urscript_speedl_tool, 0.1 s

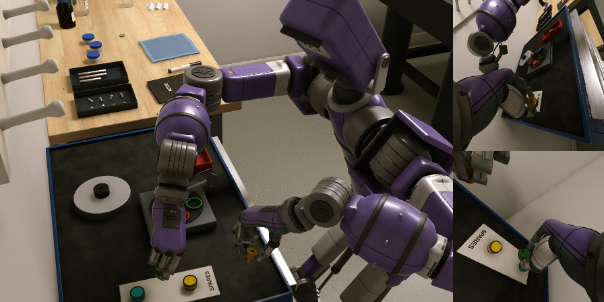R -131 812 677, -32 94 -7, 15 -2 -99, 13, tips 15 28 124, 15 67 125, 7 44 64, -10 42 56. L 45 780 690, -27 95 -16, 77 12 -62, 17, tips 16 -30 124, 25 -64 125, 6 -60 125, -10 -43 56. Base. Camera 888, 0 61 79, 100 1 0

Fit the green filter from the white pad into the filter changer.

speedl(in_tool([0.013, -0.128, -0.111, 0.01, -0.01, 0.04]), a=5) # right
rq_move(255) # right
set_thumb([0.000, 0.000, 0.000]) # right
set_index([0.000, 0.000, 0.000]) # right
set_middle([0.000, 0.000, 0.000]) # right
set_ring([0.000, 0.000, 0.000]) # right
speedl(in_tool([0.000, 0.000, 0.000, 0.00, 0.00, 0.00]), a=5) # left
rq_move(250) # left
set_thumb([0.000, 0.000, 0.000]) # left
set_index([0.000, 0.000, 0.000]) # left
set_middle([0.000, 0.000, 0.000]) # left
set_ring([0.000, 0.000, 0.000]) # left
set_base([0.000, 0.000, 0.00])
